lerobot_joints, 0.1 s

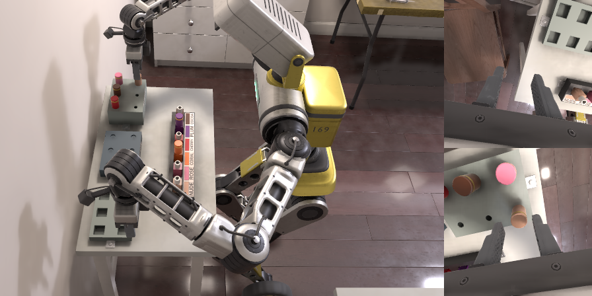R joints 110 50 -109 96 -77 85 -135, 467 -252 119, -1 0 -100, -2 -100 0, 40. L joints 97 68 -74 96 95 -112 29, 421 377 207, 0 0 -100, 0 -100 0, 40. Torso joints 329. Base. Camera 301 938 1153, -8 -64 -76, -100 3 8
{"right_j1.pos": 110.2, "right_j2.pos": 49.6, "right_j3.pos": -109.3, "right_j4.pos": 96.1, "right_j5.pos": -77.1, "right_j6.pos": 85.1, "right_j7.pos": -135.4, "right_grip.pos": 37, "left_j1.pos": 97.2, "left_j2.pos": 67.7, "left_j3.pos": -74.0, "left_j4.pos": 95.5, "left_j5.pos": 95.3, "left_j6.pos": -112.1, "left_j7.pos": 29.5, "left_grip.pos": 36, "t1.pos": 329.1, "forward.pos": 0.0, "left.pos": 0.0, "turn_left.pos": 0.0}

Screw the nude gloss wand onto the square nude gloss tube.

{"right_j1.pos": 107.2, "right_j2.pos": 49.9, "right_j3.pos": -110.1, "right_j4.pos": 96.5, "right_j5.pos": -79.5, "right_j6.pos": 82.1, "right_j7.pos": -136.2, "right_grip.pos": 37, "left_j1.pos": 97.2, "left_j2.pos": 67.7, "left_j3.pos": -74.0, "left_j4.pos": 95.6, "left_j5.pos": 95.3, "left_j6.pos": -112.1, "left_j7.pos": 29.5, "left_grip.pos": 36, "t1.pos": 329.1, "forward.pos": 0.0, "left.pos": 0.0, "turn_left.pos": 0.0}
